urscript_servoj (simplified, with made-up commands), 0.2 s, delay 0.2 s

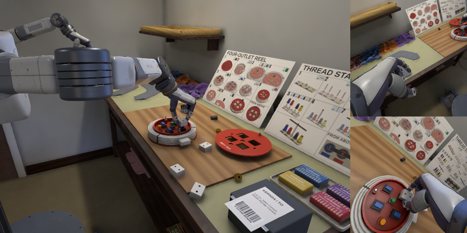R joints 105 61 -112 105 63 -57 60, 601 -313 876, 0 0 -100, 100 -9 0, 13, tips 15 27 124, 16 65 125, 7 45 63, -10 43 56, -22 42 51. L joints 69 96 -49 116 114 -68 16, 422 359 1030, -10 -36 -93, -97 23 2, 27, tips 15 -14 124, 21 -77 125, 6 -34 76, -9 -32 67, -20 -34 61. Torso joints 589. Base. Camera 162 -966 1225, 49 78 -39, 85 -53 0
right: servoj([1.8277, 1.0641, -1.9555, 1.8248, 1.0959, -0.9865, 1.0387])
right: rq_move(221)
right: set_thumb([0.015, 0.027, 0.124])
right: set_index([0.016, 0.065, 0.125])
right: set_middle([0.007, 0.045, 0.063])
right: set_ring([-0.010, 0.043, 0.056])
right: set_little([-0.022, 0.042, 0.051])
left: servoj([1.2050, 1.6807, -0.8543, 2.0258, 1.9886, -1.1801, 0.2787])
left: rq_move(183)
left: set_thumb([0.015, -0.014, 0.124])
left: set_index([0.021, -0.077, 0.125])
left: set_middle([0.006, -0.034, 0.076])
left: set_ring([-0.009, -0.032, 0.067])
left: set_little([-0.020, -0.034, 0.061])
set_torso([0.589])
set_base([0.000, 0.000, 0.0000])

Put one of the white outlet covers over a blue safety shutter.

right: servoj([1.8242, 1.0609, -1.9630, 1.8579, 1.0173, -1.0096, 1.0955])
right: rq_move(255)
right: set_thumb([0.016, 0.046, 0.118])
right: set_index([0.018, 0.048, 0.119])
right: set_ring([-0.010, 0.042, 0.056])
right: set_little([-0.021, 0.042, 0.051])
left: servoj([1.2049, 1.6816, -0.8548, 2.0252, 1.9897, -1.1796, 0.2772])
left: rq_move(184)
left: set_middle([0.006, -0.034, 0.077])
left: set_little([-0.019, -0.034, 0.062])
set_base([0.000, 0.000, 0.0001])
